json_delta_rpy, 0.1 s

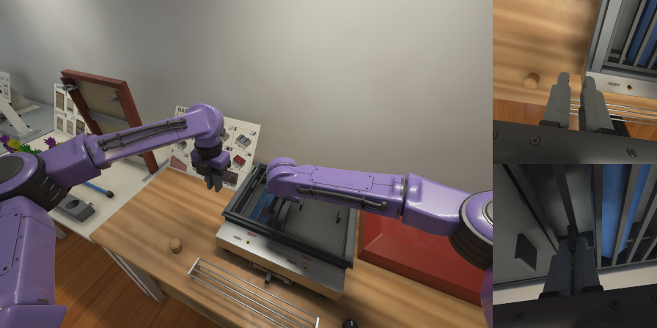R 595 -11 921, 50 -10 -86, 22 98 1, 7. L 523 202 996, -1 -1 -100, -22 -98 1, 16. Base. Camera 134 19 1443, 74 16 -66, 22 -98 0

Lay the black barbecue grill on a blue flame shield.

{"right": {"position": {"x": 0.4, "y": -0.3, "z": 0.2}, "rotation": {"roll": 0.1, "pitch": -0.1, "yaw": 0.0}, "grip": 0.00}}
